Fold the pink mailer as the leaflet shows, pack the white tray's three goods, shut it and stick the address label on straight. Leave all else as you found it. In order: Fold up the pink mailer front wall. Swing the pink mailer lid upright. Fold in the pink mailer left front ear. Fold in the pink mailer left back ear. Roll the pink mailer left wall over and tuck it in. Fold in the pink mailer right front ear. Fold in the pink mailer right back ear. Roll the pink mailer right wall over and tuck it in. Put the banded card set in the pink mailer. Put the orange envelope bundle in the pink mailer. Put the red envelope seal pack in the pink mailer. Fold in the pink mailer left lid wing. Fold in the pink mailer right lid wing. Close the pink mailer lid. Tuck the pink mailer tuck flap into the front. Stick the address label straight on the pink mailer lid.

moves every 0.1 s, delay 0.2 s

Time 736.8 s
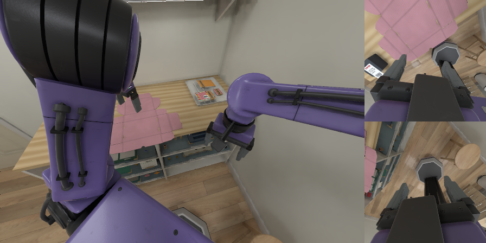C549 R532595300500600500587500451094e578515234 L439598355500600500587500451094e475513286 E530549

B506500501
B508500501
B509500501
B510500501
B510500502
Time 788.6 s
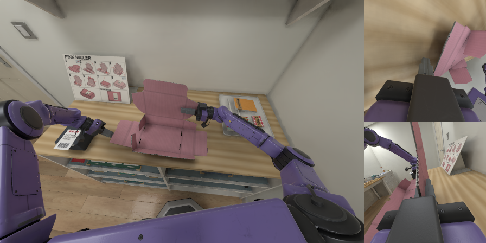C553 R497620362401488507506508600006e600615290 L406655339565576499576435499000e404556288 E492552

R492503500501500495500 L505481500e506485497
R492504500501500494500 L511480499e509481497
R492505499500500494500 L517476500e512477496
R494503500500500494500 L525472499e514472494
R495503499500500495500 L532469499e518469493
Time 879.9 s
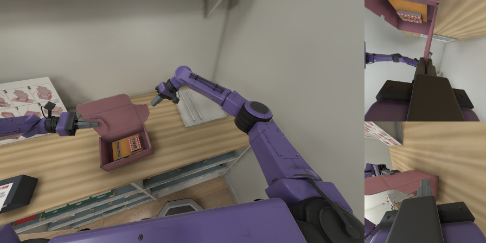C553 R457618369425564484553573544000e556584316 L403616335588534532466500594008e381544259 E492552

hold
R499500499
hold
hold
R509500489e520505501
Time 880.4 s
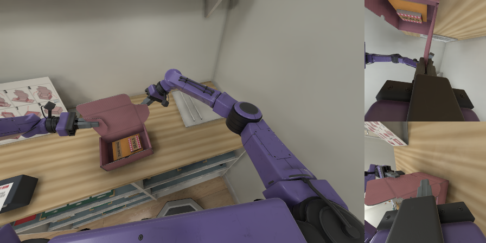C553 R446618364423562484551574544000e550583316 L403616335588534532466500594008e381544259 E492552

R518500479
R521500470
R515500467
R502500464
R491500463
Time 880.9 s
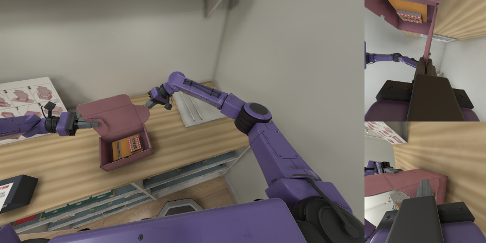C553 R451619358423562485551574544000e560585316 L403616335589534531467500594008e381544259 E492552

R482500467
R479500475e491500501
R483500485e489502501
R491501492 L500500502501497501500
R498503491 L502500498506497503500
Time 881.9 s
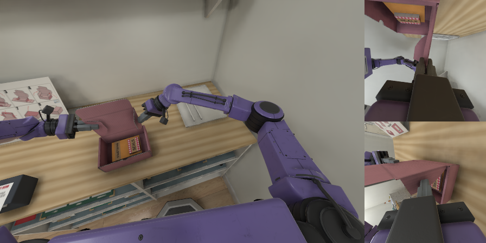C553 R447620340423562485551574544000e567583317 L404616332587535534469487594008e381541255 E492552

R504514489 L508506488518498508500
R503515489 L508507487518499508500
R503515490 L507509487518499507500
R502516490 L507509487518500507500
R502517492 L507510488518500507500
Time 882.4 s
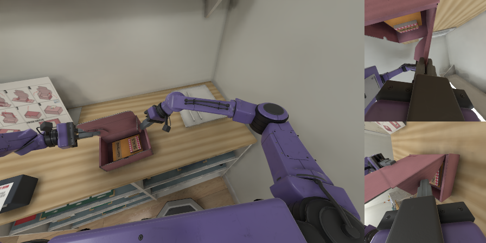C553 R450625335423562485551574544000e571584316 L407619325582534545471458586008e380537247 E492552

R502516493 L507510489517500507500
R501512496e500508499 L505507492512500504500
hold
hold
L502500500
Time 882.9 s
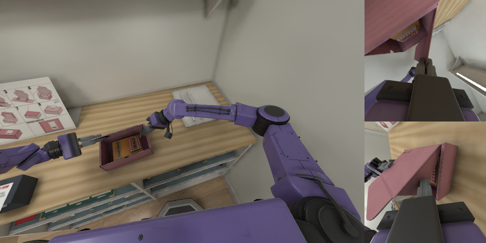C553 R451631331423562485551574544000e573587315 L410623320578531554476434571008e377539240 E492552

hold
R501498501
R514485504501500499500
R527469507504501497500
R527452506507502495500e523465497
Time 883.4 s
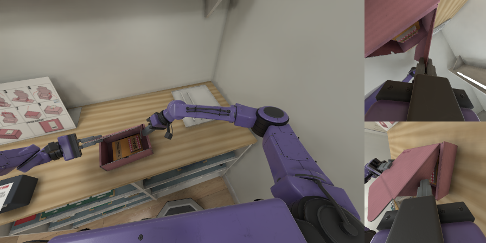C553 R451632331423562484551574544000e573587315 L410623319578530554477433571008e376539239 E492552

R518445501510503493500
R505442496511504492500
R496444493512504492500e494448497
R484454488513505491500e479449497
R471464484514506491500e464451497
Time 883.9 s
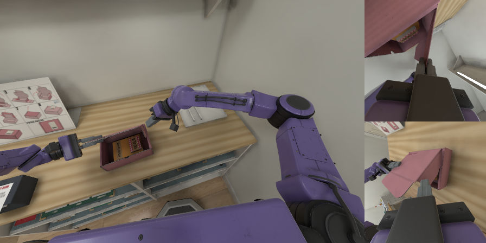C553 R460612332428569494558565550000e581571314 L410623319579530554477434571008e376540239 E492552

R459475480515507490500e449449494 L500500500500500500500
R451484478515507490500e438453490 L499500500
R446494477512506493500e434465488
R444502477508504496500e435480487
R443510477e438495488
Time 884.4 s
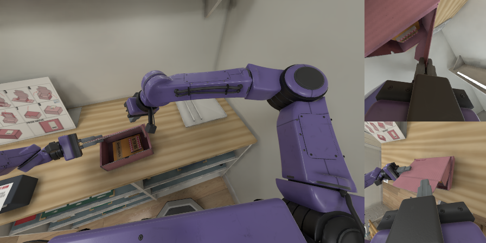C553 R447596324439578517571543556000e564548311 L410623319578530554477434571008e376540240 E492552

R446513479e443504488
R462511485e462506492
hold
hold
R501500501
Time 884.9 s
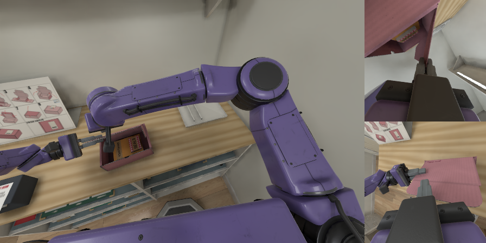C553 R423600314443579524575536556000e537544306 L410623319578530554477434571008e377539240 E492552

hold
hold
hold
hold
R499500501
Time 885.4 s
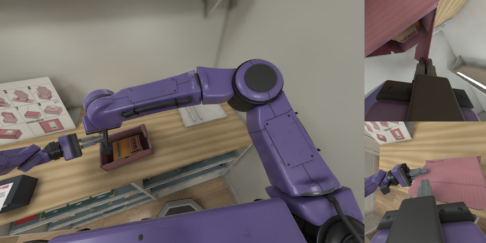C553 R422600314443578524574537556000e536545306 L410623319578530554477434571008e376540240 E492552

hold
hold
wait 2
R505506489 L501501499502500501500
R510512478 L501503498504500501500
R512518472 L501504497506500502500e499502500
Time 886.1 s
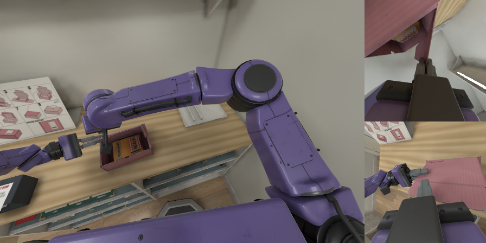C553 R422600314443578524574537556000e536545305 L410623319578530554477434571008e376540239 E492552

R511520475 L501504496506500502500e501499503
R509527480e499501500 L501504497506500502500e501499504
R508532483e496505502 L501504497506500502500e500501502
R507537486e494509503 L501504497507499502500e498503499
R505538490e492512503 L501504497507499502500
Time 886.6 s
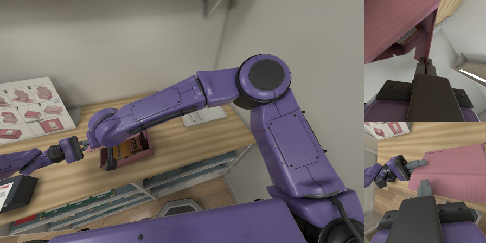C553 R426607305442578525574537556000e537542304 L411625318578529556480427565008e376540240 E492552

R503537495 L501504497506499502500
R501534499 L501504498506500502500e498504501
R500529502 L501504498505500502500e500501504
R499525504 L501503498505500502500e501501505
R498524507 L502502497504500501500
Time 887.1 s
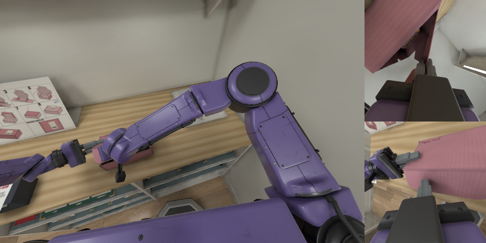C553 R427622301442578525574537556000e534547306 L412627316576526560484419556008e375542239 E492552

R497523509 L502502497504500500500
R498522507 L502504496506500501500
R499518504 L502507495510500503500
R500514501 L503510494512501505500
R500511500 L503510494512501505500
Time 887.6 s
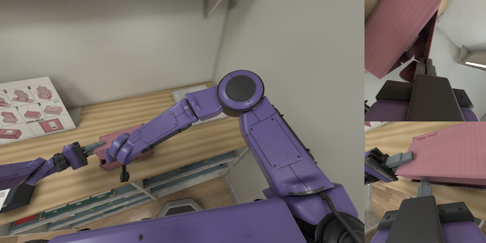C553 R426631303442578524574537556000e532552307 L412629315575523562486414549008e374543240 E492552

R500507500 L503511494512501505500
R500504500 L503511495511501505500
R500501500 L503511495510501504500
R500500500501500500500 L502510495508501504500
R500498501
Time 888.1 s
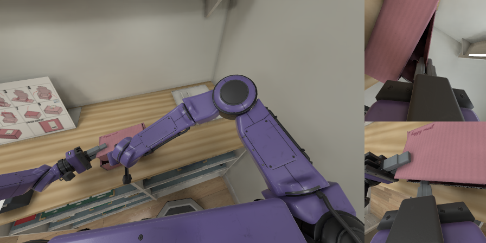C553 R427637302443579524574537556000e530554307 L413634314573517566493406532008e370551236 E492552

hold
hold
L501502497501502501500
L501502497
hold
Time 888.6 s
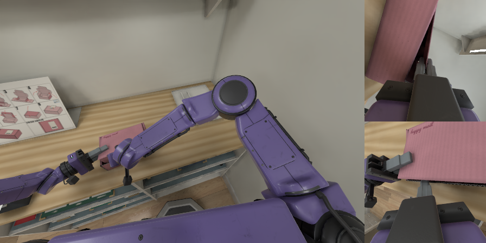C553 R427638302443579523574537556000e530554307 L413636313572515568496403526008e369554235 E492552

hold
R499503503
R500510501
R501515500
R501518499 L501500498500501500510
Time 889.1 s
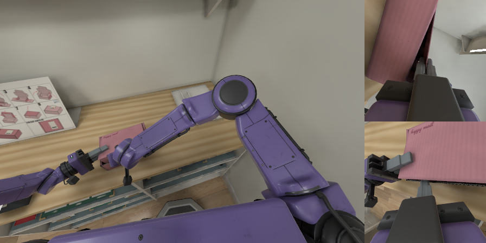C553 R427638302443579523574537556000e530554307 L413636313572515568496403525008e369554235 E492552

R500513500 L501499498499501500506
hold
L501500499
L498501499
L488501495
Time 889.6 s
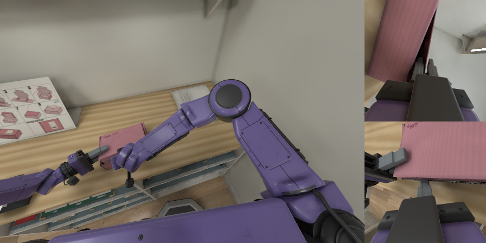C553 R427642301442578525574537556000e529557308 L413636313572515567497403525014e369554235 E492552

L475500490e501496499
Re501505502 L466500486e502493502
L463500485e503494506
L463501485e503495506
R501500499 L465501486500501501500e502496503
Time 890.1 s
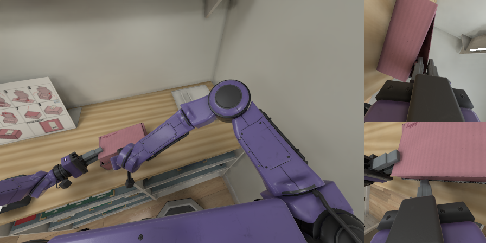C553 R427643301442578525574537556000e528558308 L406636309573515567497403525014e369553235 E492552

R504483494 L473498489498502507503
R507464490 L482495493496504513500
R510447494 L489492496494505518500
R512445502499500499500e523468496 L491492496494506520500
R508459517495501497500e521483501 L490492496494506521500
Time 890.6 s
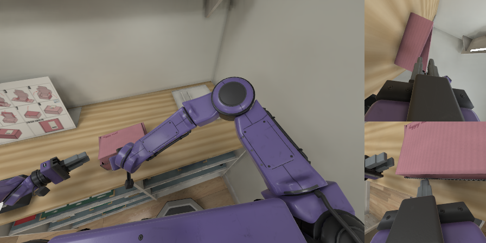C553 R429635299443578524574537556000e533551307 L392635303573525564508404528017e375544239 E492552

R502478530491501493500e513502506 L488493497494506521504
R496497539487502490500e503519509 L487493497493506520500
R495510538487501490500 L487493497493506520500
R497525525490501494500 L487492496493506520500
R499536512 L488491495494506521504
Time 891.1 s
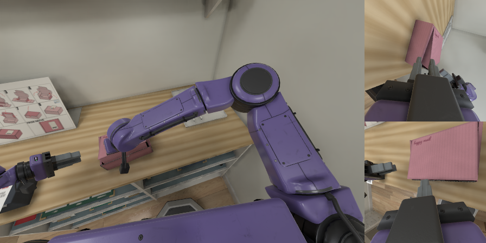C553 R431622307449584518578536552000e538549308 L387632302566551555537414535021e383532245 E492552

R501538502e492518503 L487491495494506520500
R500531499501500500500e494515502 L487491496494506520500
R500524500e496513502 L486492496493506520500
R500520501 L486491497493506521503
R501513501 L486491496493505520500
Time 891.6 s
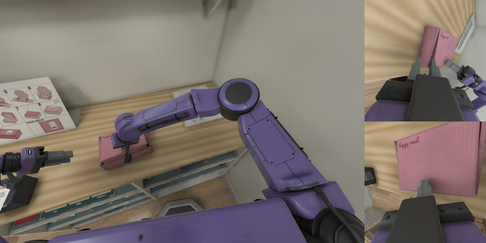C553 R430636314454588511580536548000e534559311 L381628300551575543565434538025e398521251 E492552

R502503500 L485490496493505520500e538489515
R508485500 L485490496493505520500e538492515
R515469501 L486490496494506520500e537494514
R521458502 L491493497496504513500
R521458502 L496496498498502506503
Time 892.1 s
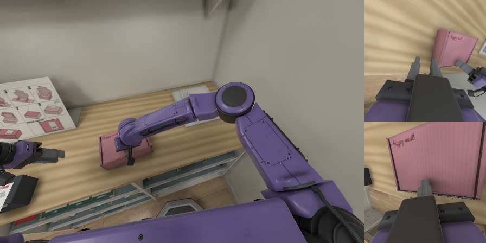C553 R431638314454588511580536548000e537559311 L374624298524593529587466536028e418514258 E492552

R514471501
hold
L500501500500500500500
R500500500
hold
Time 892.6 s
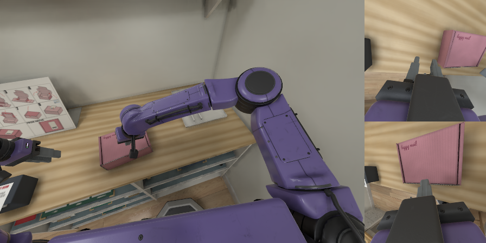C553 R438625315454588511580536548000e543552311 L372622297517595526590474535031e420514260 E492552

hold
L500499500
hold
hold
B500500503
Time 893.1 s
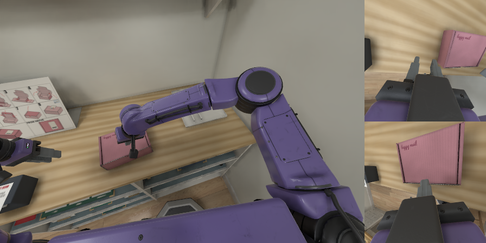C553 R438625315454588511580536548000e543552311 L372622297517595526590475535031e420514260 E492552

B500500511
B500500525
R499500499 L499500499 B500500539
L498501498 B500500551
R498500499 B500500561
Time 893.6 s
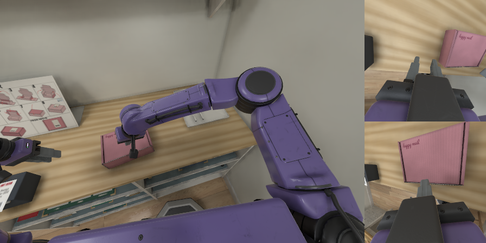C553 R438625314454588511580536548000e541552311 L372622297517595526590475535031e419514258 E492552

R499500499 B500500569
B500500575
L500499499 B500500579
B500500580
B500500579
